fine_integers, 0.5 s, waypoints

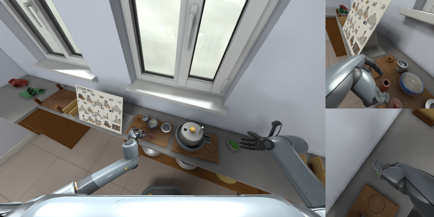R 406 -455 180, 50 64 -58, 1 -68 -73, 9, tips 71 87 86, 30 109 119, 6 116 126, -18 110 120. L 487 155 87, 50 -47 -73, -55 -82 15, 30, tips 17 -15 123, 26 -78 125, 6 -44 74, -13 -40 67. Base. Head 0 50. Camera 127 0 784, 64 0 -77, 0 -100 0
40630,-45486,17966,-22504,2498,-6074,909,7057,8724,8569,2951,10945,11914,560,11621,12616,-1825,10974,12047,48705,15466,8667,25467,-6913,9202,2964,1683,-1475,12329,2638,-7801,12453,560,-4378,7441,-1310,-4015,6671,0,0,0,22,8727

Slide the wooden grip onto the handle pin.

40642,-45494,17964,-22501,2499,-6076,927,7076,8712,8569,2937,10891,11919,560,11640,12610,-1816,10972,12050,50046,15763,5971,25390,-6833,9439,2959,1690,-1451,12329,2635,-7806,12451,560,-4374,7373,-1311,-4014,6681,1,0,0,48,8719
